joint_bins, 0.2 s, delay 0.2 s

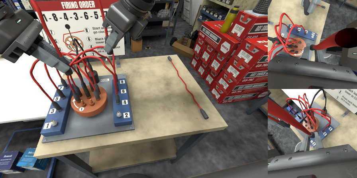R joints 135 23 -93 115 -56 21 142, 456 -9 344, 29 47 -83, 84 -54 -2, 18. L joints 130 42 -89 121 -57 39 107, 409 115 330, 2 -54 -84, -100 -6 1, 18. Torso joints 669. Base. Head -10 48. Camera 128 -15 513, 66 -12 -74, -18 -98 0

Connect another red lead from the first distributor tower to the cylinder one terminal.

130 103 131 115 128 123 144 0 135 151 121 126 113 140 101 0 128 128 128 128 128 128
